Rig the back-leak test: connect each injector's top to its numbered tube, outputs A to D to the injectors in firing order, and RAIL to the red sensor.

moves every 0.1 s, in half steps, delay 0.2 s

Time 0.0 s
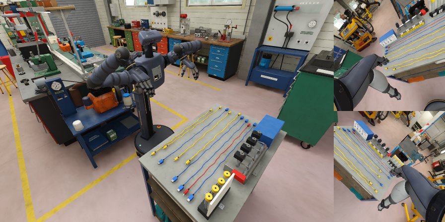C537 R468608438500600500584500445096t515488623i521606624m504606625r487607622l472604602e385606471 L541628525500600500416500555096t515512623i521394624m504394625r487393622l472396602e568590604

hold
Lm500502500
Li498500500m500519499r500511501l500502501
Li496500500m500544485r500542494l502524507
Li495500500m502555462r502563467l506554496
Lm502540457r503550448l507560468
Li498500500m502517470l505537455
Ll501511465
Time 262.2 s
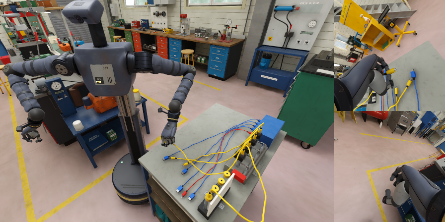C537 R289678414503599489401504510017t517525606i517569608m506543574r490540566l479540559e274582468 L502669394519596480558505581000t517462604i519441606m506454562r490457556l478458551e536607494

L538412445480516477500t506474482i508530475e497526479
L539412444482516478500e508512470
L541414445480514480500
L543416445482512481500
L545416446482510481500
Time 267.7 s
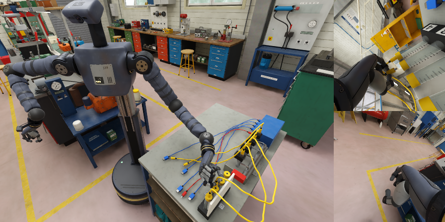C537 R289678414503599489401504510017t517525606i517569608m506543574r490540566l479540559e274582468 L549660329551510415586500551000t517462605i519441605m506454562r490457556l478458551e511645452

L504508501505498507500
L504510501506500505500
L504514501504502504500
L501514501
L500512500
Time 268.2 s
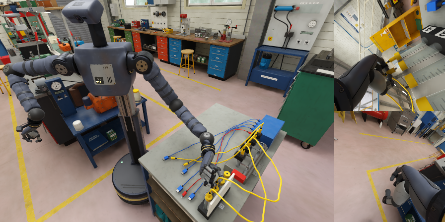C537 R289678414503599489401504510017t517525606i517569608m506543574r490540566l479540559e274582468 L550661329551514415585501552000t518462605i519441605m506454562r490457556l478458551e513645452

L501512501
L501512501
hold
hold
hold
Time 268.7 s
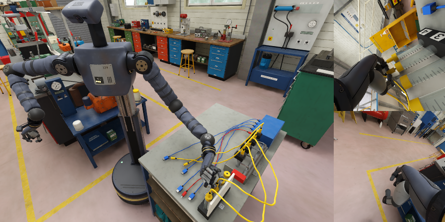C537 R289678414503599489401504510017t517525606i517569608m506543574r490540566l479540559e274582468 L550664329551515415586502551000t519463605i519441605m506454562r490457556l478458551e512645451

Li507529476m499504507
hold
Lm500504507
Lm500504507
Lm500504506
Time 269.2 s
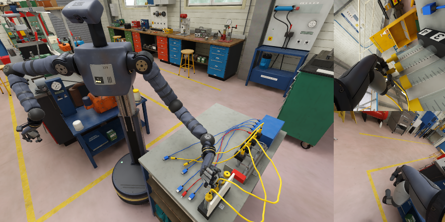C537 R289678414503599489401504510017t517525606i517569608m506543574r490540566l479540559e274582468 L551664329551515415586502551000t519462605i519441605m506459569r490457556l478458551e512645451

Lm500504507
hold
hold
Lm500502508
Lm500502508
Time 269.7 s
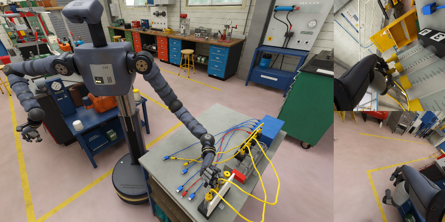C537 R289678414503599489401504510017t517525606i517569608m506543574r490540566l479540559e274582468 L551664329551515415586502551000t519463605i519441605m506465577r490457556l478458551e512645451

Lm499501509
Lm499499511
Lm499497512
L499512504m500495513
L500516506
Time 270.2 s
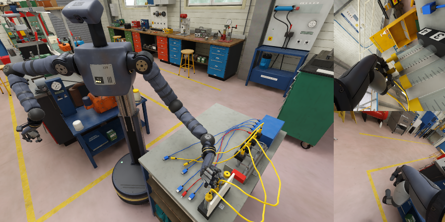C537 R289678414503599489401504510017t517525606i517569608m506543574r490540566l479540559e274582468 L551664329551515415586502552000t519462606i519441606m505469583r490457556l478458551e512645451

L499520507
L499524507e483510498
Le483510498
L500522506
hold
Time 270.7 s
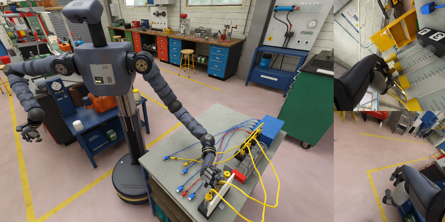C537 R289678414503599489401504510017t517525606i517569608m506543574r490540566l479540559e274582468 L551665329551514415586502552000t518461607i518440607m505469587r490457556l478458551e510646449

hold
hold
L499524507e483508498
L499530507e471514490
L501534508e462518485
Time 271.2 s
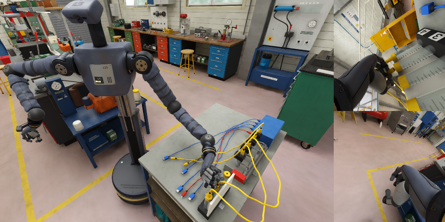C537 R289678414503599489401504510017t517525606i517569608m506543574r490540566l479540559e274582468 L551665329551514415586503551000t518461607i518440608m505469588r490457556l478458551e510646449

L501538508e459518483
L499536507e471512490
L500534506
hold
hold
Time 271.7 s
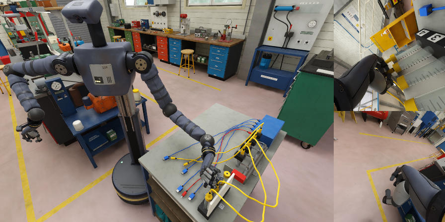C537 R288679414503599489401504510017t517525606i517569608m506543574r490540566l479540559e274582468 L550667330551514415586503551000t517460606i518438608m505468589r490457556l478458551e502649445

L504528504e480506490
Le468508479
L501514501501500501500
L500498500500500500500
L501496501
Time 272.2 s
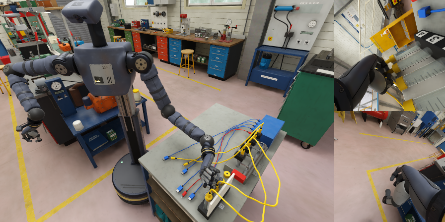C537 R288679414503599489401504510017t517525606i517569608m506543574r490540566l479540559e274582468 L550667330551513415586503551000t517460606i518438608m505468589r490457556l478458551e499650443

hold
L501498501
hold
hold
hold
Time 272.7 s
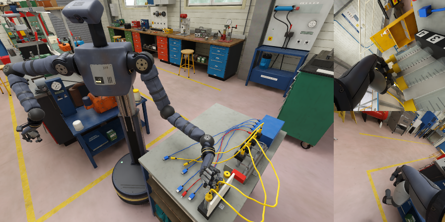C537 R289678414503599489401504510017t517525606i517569608m506543574r490540566l479540559e274582467 L551666330551513415586503551000t519460606i518438608m505468589r490457556l478458551e498651443

L501498501
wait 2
L501498501t502486491i503519489m500499497
Lt499500500i500501500m500499500
Lt500501500i499499500m500500501
Lt500502500i499497500
Lt500503499i499497499
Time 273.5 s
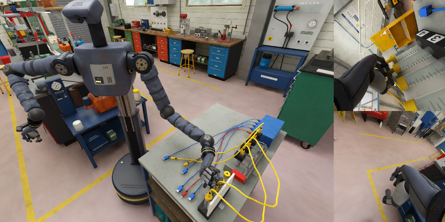C537 R289678414503599489401504510017t517525606i517569608m506543574r490540566l479540559e274582468 L550666330551513415586503551000t519462607i518437609m505468589r490457556l478458551e498651443

Lt499511500i499494499m500497496r500501502l500501501
Lt499510500i499494499m501495491r500502504l501502505
Li500497499m501491488r500501503l500501504
Li500502500m501494494r500501506l501502504
Lt499501500m500495496l501501504
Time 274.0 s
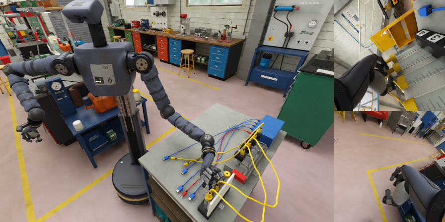C537 R289678414503599489401504510017t517525606i517569608m506543574r490540566l479540559e274582468 L551666330551513415586503551010t518472606i517430608m506464582r490459559l478460554e498651443

Lm500497498r500501505l501501504
Lm500498497r500500502
L499498504m500499499r500500502
L495496509500498503500
L490492518502498504500
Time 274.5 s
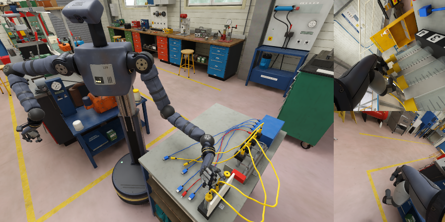C537 R289678414503599489401504510017t517525606i517569608m506543574r490540566l479540559e274582468 L551666330551513415586503551013t517473606i517433608m506457575r490460565l479461559e498651443

L483486528503498505500
L480486541505498510500
L478490552508500518500
L484498563510502528500
L492510570514504539500
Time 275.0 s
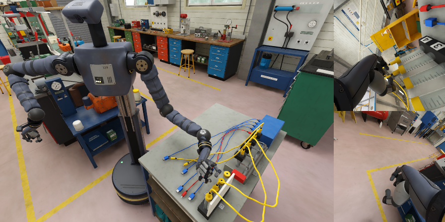C537 R289678414503599489401504510017t517525606i517569608m506543574r490540566l479540559e274582468 L546663339550522416584508553013t517473606i517433608m506457575r490460566l479461559e496653454

L496520577516506549500
L501526581518506556500
L501530581519506557500
L499530579520506555500
L490530574523502552500
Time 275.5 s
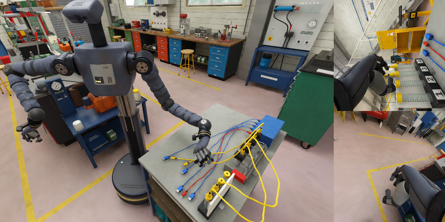C537 R289678414503599489401504510017t517525606i517569608m506543574r490540566l479540559e274582468 L544669358533550420578534552013t517473606i517433608m506457575r490460566l479461559e499651467

L476530570530494545500
L457530561536486535500
L438530552543478527500
L429528547547474523500
L423528544551472521500e479486554
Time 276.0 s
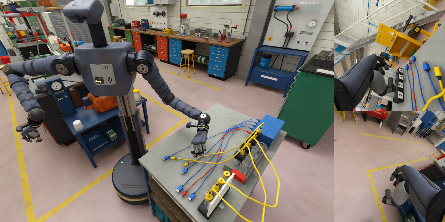C537 R289678414503599489401504510017t517525606i517569608m506543574r490540566l479540559e274582468 L535679379510581442554544571014t517473606i517433608m506457575r490460566l479461559e499647485

L423530544551472521500e474494536
L425532543551472521500e470502519
L432534538548472518500e469510505
L441538533544474517500e476510497
L455542527536478516500e498502496
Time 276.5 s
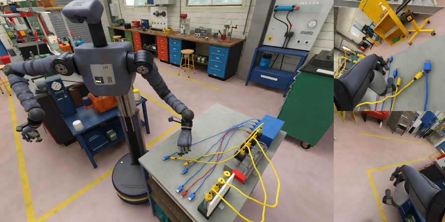C537 R289678414503599489401504510017t517525606i517569608m506543574r490540566l479540559e274582468 L514688393503599487527512595014t517473606i517433608m506457575r490460566l479461559e492646494

L471546517526486515500e510498495
L486542509516492512500e507502493
L495530503507494507500
L500518500
L500508500501500501500
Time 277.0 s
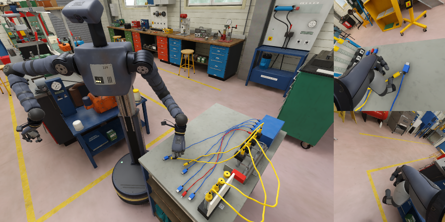C537 R289678414503599489401504510017t517525606i517569608m506543574r490540566l479540559e274582468 L507699398492599508515493599014t517473606i517433608m506457575r490460566l479461559e492647492

hold
hold
hold
L501508499497498500500
L501516499
L500524500496498502500
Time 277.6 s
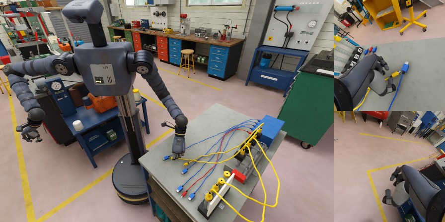C537 R289678414503599489401504510017t517525606i517569608m506543574r490540566l479540559e274582468 L507700398491599509515492599014t517473606i517433608m506457575r490460566l479461559e492647492

L500530497494498500500
L500534500e504498504
L500532500497500500500e522492506
L503524500e519492503
L503514500
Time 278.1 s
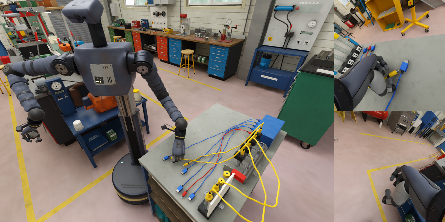C537 R289678414503599489401504510017t517525606i517569608m506543574r490540566l479540559e274582468 L507707397491599505513496599014t517473606i517433608m506457575r490460566l479461559e491647492

L500506500
hold
hold
hold
Lt500495500i500504501
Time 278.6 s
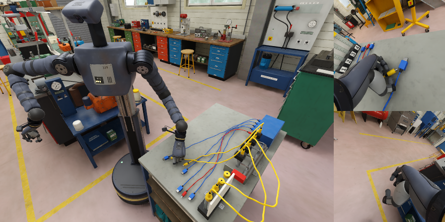C537 R289678414503599489401504510017t517525606i517569608m506543574r490540566l479540559e274582468 L507710397490599504513497599013t517473606i517433607m506457575r490460566l479461559e493646492

hold
Li501505501
Li501505500
Lt501498500i501505500
Li500504501
Lt500497500i500504501
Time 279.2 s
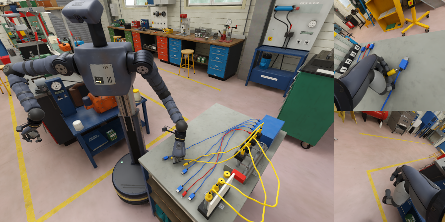C537 R289678414503599489401504510017t517525606i517569608m506543574r490540566l479540559e274582468 L507710397490599504513497599006t517469607i518439607m506457575r490460566l479461559e493646492

Lt501488494i502511494m500500498r500500499l500499499
Lt503475484i505522484m500500497r500500497l500499498
Lt505467474i507528474m500500497l501500497
Lt506469476i507528477m500500497r500500497l501499497
Lm500500497r500500497
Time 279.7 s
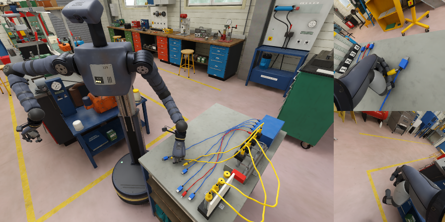C537 R289678414503599489401504510017t517525606i517569608m506543574r490540566l479540559e274582468 L507710397490599504513497599000t517465605i519443606m506457572r490459564l479461558e493646492

Lm500500497r500500497l500500498
Lm500500497r500500497l500500498
hold
L500498500m500500497r500499497l500499498
L500492500
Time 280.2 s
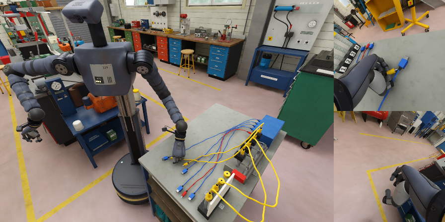C537 R289678414503599489401504510017t517525606i517569608m506543574r490540566l479540559e274582468 L507710397490599504513497599000t517463605i519442606m506457568r490460560l479460554e493646492

L501478499497502497500m500500497l500499498
L503462500495502493500m500499498r499499498
L506446500494504489500
L511430496488506484500
L519416493483510477500m500499499r500499499l500499500
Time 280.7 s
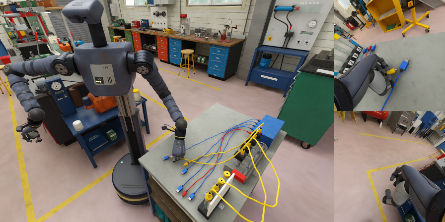C537 R289678414503599489401504510017t517525606i517569608m506543574r490540566l479540559e274582468 L508704397494600502514499599000t517462605i518441606m506456564r490458557l478459551e494645495

L526406491478512470500e509482526
L532400488475512468500e509480526
L535398488472512465500e513476528
L536398486471514464500e517474526
L537398488472514465500e520474523
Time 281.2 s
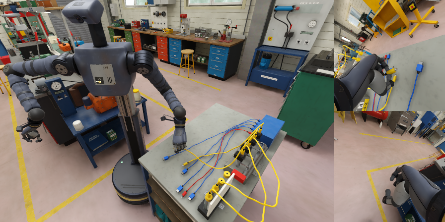C537 R289678414503599489401504510017t517525606i517569608m506543574r490540566l479540559e274582468 L514682395515598485523511597000t517462605i518441606m506455563r490457556l478458551e496641501

L537398488474514463500
L537400488472514462500
L537400488471514464500
L539400486471514464500
L540402485472512465500
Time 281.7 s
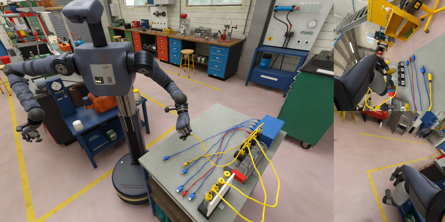C537 R289678414503599489401504510017t517525606i517569608m506543574r490540566l479540559e274582468 L526651390545577455544525586000t517462605i518441606m506455563r490457556l478458551e504630509

L540404485474510463500e537464506
L543406479478506465500e536478492
L546410469485500466500e538498469
L551416457492492469500e541520438
L556422448500484473500e545532409
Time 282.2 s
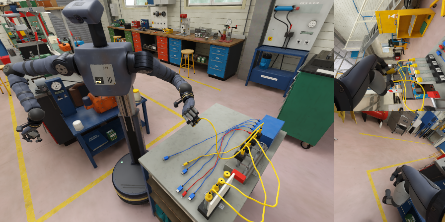C537 R289678414503599489401504510017t517525606i517569608m506543574r490540566l479540559e274582468 L538623384560547436560526575000t517462605i518441606m506455563r490457556l478458551e515623507

L559426443507476474500e557524390
L560428438511470475500
L561430437510468477500
L560428435510468477500
L560430435511468475500
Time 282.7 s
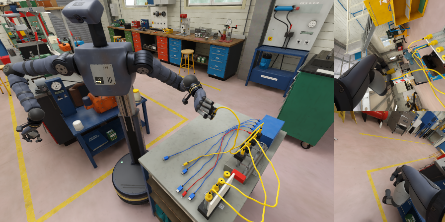C537 R289678414503599489401504510017t517525606i517569608m506543574r490540566l479540559e274582468 L554602369581531451549509587000t517462605i518441606m506455563r490457556l478458551e531625479

L560430435513468477500
L560432435511470478500
L561434434511472478500
L556448440510476477500
L544468448507486483500
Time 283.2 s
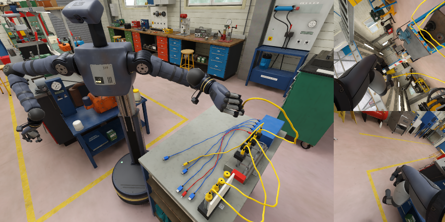C537 R289678414503599489401504510017t517525606i517569608m506543574r490540566l479540559e274582468 L571582353597516479522491597000t517462605i518441606m506455563r490457556l478458551e548597454

L526502456505502488500
L509538465501518496500
L493576472499534501500e493584520
L482598478498546506500e484616539
L478608483495552509500e479606551
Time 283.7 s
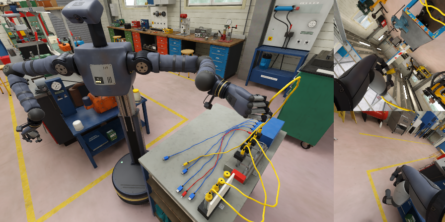C537 R289678414503599489401504510017t517525606i517569608m506543574r490540566l479540559e274582468 L579580341598505480520486597000t517462605i518441606m506455563r490457556l478458551e550586451

L474608485493552507500e480572549
L471608485493552507500
L471608485493552507500
L472608486493550507500
L475606489495546509500
